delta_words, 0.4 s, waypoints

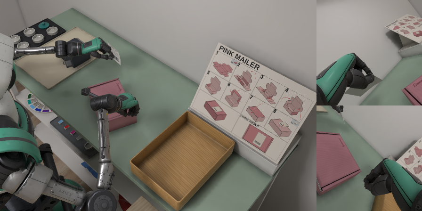R -127 1002 847, 7 99 9, 56 -11 82, 0, tips 14 39 124, 21 48 125, 4 50 124, -12 51 122, -27 53 110. L -213 980 1164, 71 69 12, -68 72 -13, 0, tips 15 -42 124, 17 -52 125, 6 -45 63, -10 -42 56, -22 -41 51. Base. Camera 1947, 0 75 66, 100 0 0

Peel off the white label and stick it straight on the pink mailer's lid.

R left 6 down 4 away 54 tipnear 4 ccw 22 tipleft 1t501503498i500501500m500500500r500500500l500501500 L left 4 down 12 near 68 tipnear 1 cw 28 tipright 6t501488495i502512495m500500500r500500500l500500500 B500500500
